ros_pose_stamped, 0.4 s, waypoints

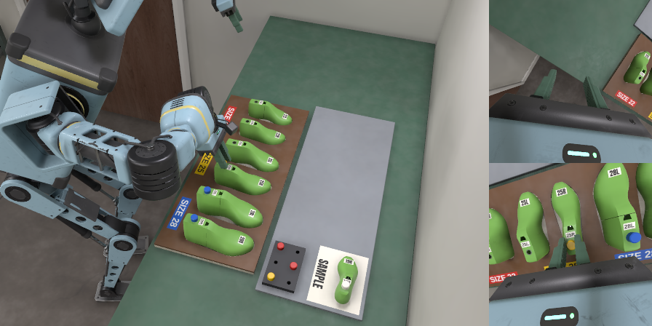R 464 -185 91, 33 -12 -94, -34 -94 0, 17. L 520 347 188, 42 0 -91, 0 -100 0, 53. Base. Camera 483 -1098 1099, 3 67 -74, 100 -4 0
right_pose: {position: {x: 0.4635, y: -0.1847, z: 0.0907}, orientation: {x: 0.969, y: -0.172, z: 0.176, w: 0.029}}
right_gripper: {position: 0.0165}
left_pose: {position: {x: 0.5197, y: 0.3467, z: 0.1882}, orientation: {x: -0.977, y: -0.001, z: -0.215, w: 0.002}}
left_gripper: {position: 0.0529}
base: {forward: 0.0000, left: 0.0000, turn_left: 0.000}

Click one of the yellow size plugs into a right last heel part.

right_pose: {position: {x: 0.4636, y: -0.1855, z: 0.0697}, orientation: {x: 0.969, y: -0.171, z: 0.173, w: 0.029}}
right_gripper: {position: 0.0000}
left_pose: {position: {x: 0.5203, y: 0.3464, z: 0.1883}, orientation: {x: -0.977, y: -0.001, z: -0.215, w: 0.002}}
base: {forward: -0.0001, left: 0.0000, turn_left: 0.000}
